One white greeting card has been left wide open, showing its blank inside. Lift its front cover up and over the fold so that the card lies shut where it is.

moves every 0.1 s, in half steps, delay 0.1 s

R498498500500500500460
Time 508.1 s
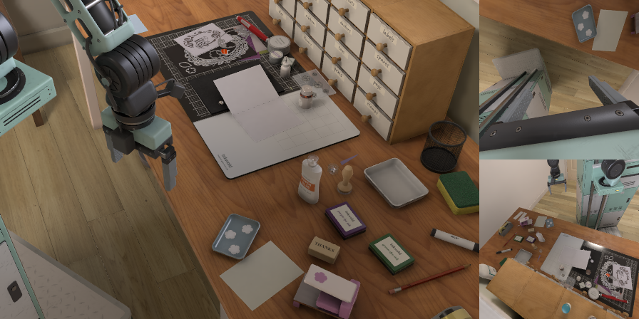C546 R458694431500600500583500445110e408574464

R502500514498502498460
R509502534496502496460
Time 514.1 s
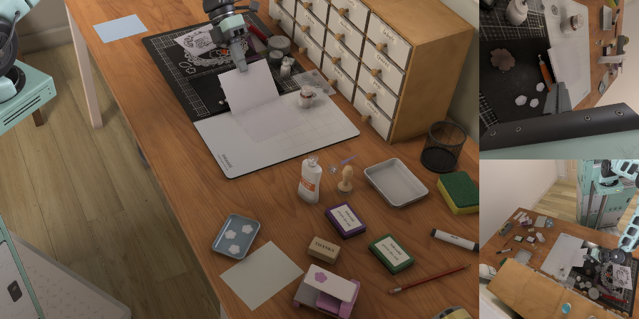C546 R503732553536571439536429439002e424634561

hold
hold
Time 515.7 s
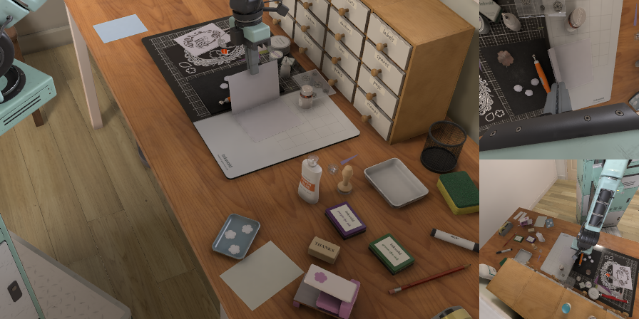C546 R509725542507599489550487414002e448610520

R515496470537500521500
R515500470537500521500
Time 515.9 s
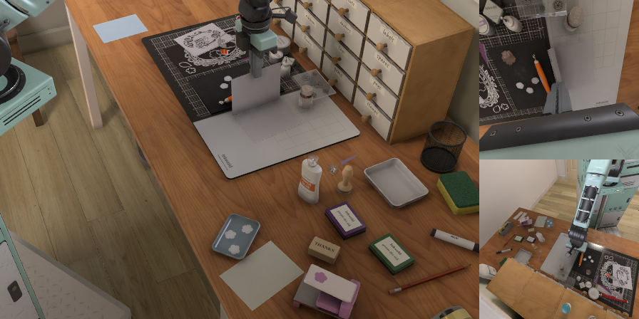C546 R511724539500600501550501413002e453611509

R515504472537500521500
R513506470539500521528
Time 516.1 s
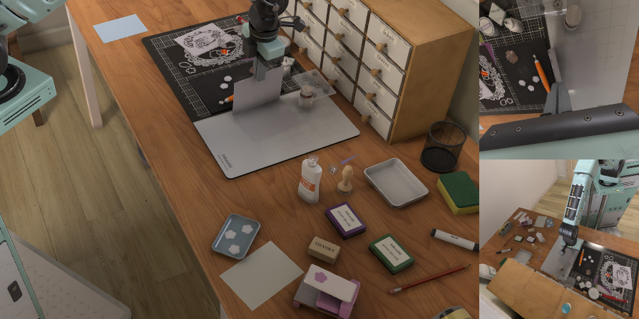C546 R514725535491598516549519415002e457614500

R511508472537500521500
R511510474535500519500
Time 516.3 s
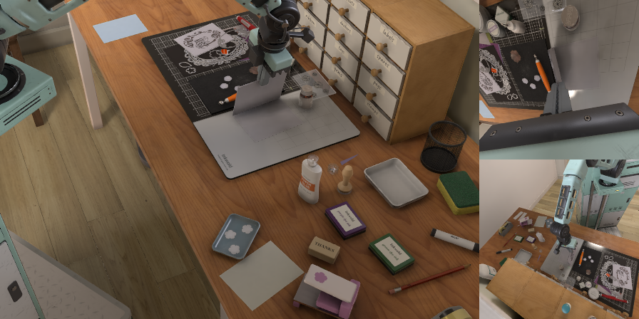C546 R515726532484594528548533418012e461619491

R511510480530500517500
R509510478526500515500
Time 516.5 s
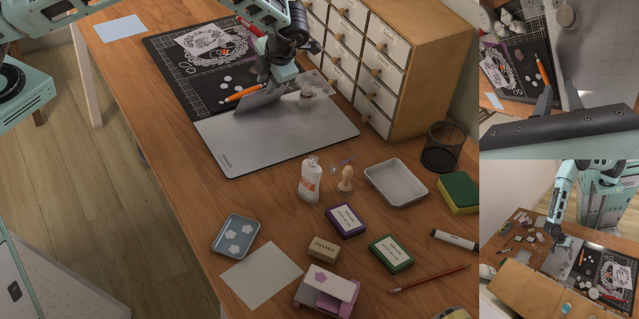C546 R516727531479591536546542422030e464624484

R507514480516500510500
R509522480
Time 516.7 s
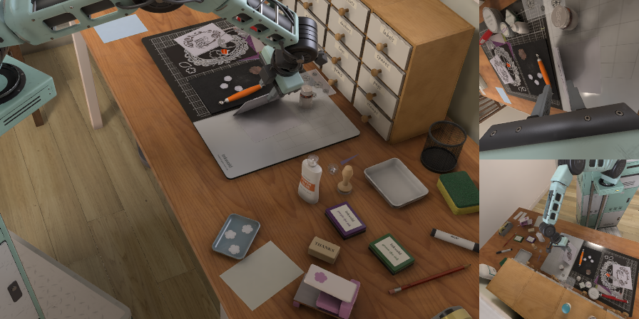C546 R517728528474586544543551426030e466629480

R511530478
R513536474
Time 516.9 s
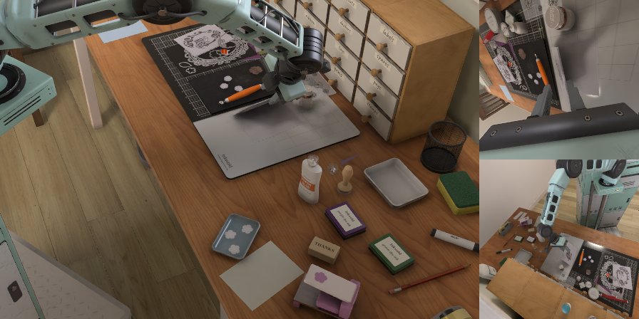C546 R519731526474586545543552426030e467632480

R511540472498500498500
R511540476496500498500
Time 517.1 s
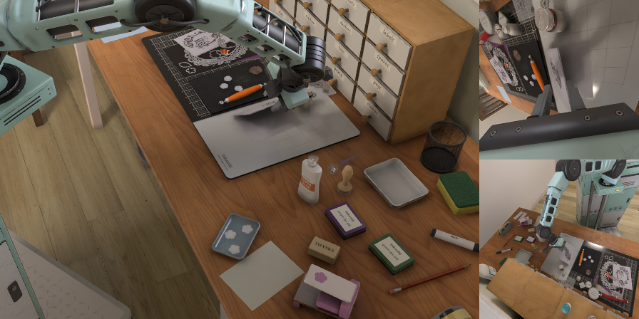C546 R520734524474586545543552426030e468636479

R509536478494500496500
R508532484492500494500
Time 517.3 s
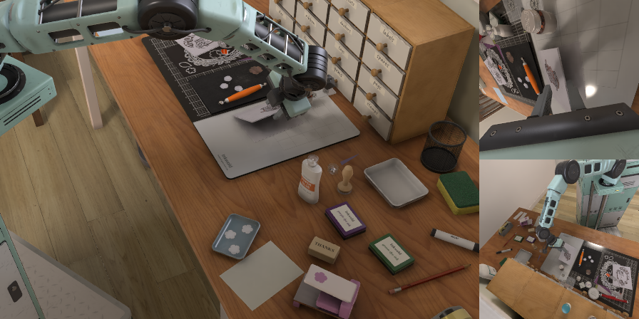C546 R521739522474586543543550425030e469639479

R506528488488500492500
R506528490488500492500
